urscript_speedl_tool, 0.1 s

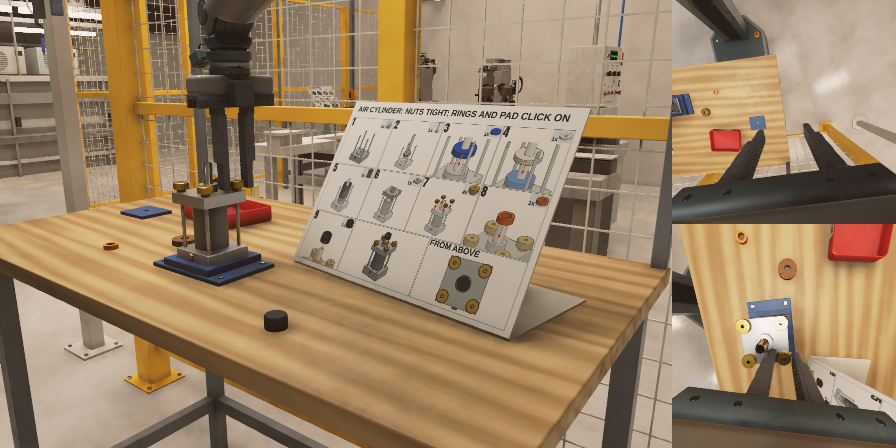R -164 156 913, 0 100 0, 80 0 60, 30. L -640 -156 1346, 0 100 -1, -79 0 61, 70. Base. Camera 1140, 0 24 97, 100 1 0

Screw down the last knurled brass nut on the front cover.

speedl(in_tool([-0.001, 0.001, 0.000, 0.05, 0.07, -1.92]), a=5) # right
rq_move(196) # right
speedl(in_tool([0.000, 0.000, 0.000, 0.00, 0.00, 0.00]), a=5) # left
rq_move(115) # left
set_base([0.000, 0.000, 0.00])
